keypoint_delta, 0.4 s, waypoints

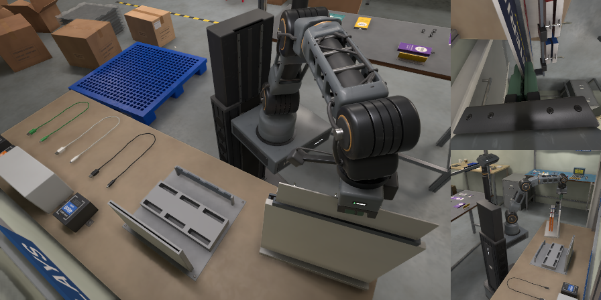R 196 415 205, 15 99 -6, 34 1 94, 2. Base. Camera 786, -6 77 64, 100 7 0

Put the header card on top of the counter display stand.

R498502501500499495504499503
